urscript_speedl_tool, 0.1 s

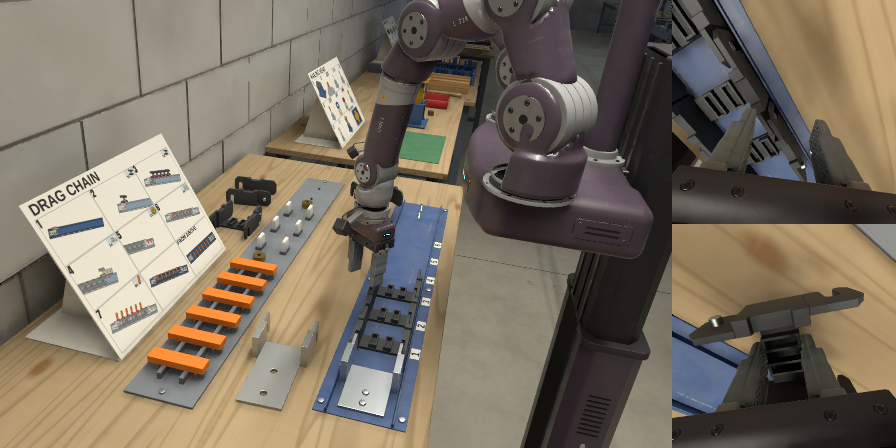R 157 607 1438, -2 100 -1, -49 0 87, 35. L 101 581 979, 0 100 0, -61 0 80, 56. Base. Camera 656, 3 44 90, 100 -7 0

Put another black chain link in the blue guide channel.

speedl(in_tool([0.149, -0.189, -0.015, 0.05, 0.05, -1.63]), a=5) # right
rq_move(255) # right
speedl(in_tool([0.125, 0.063, -0.004, 0.03, -0.02, -1.71]), a=5) # left
rq_move(102) # left
set_base([0.000, 0.000, 0.00])
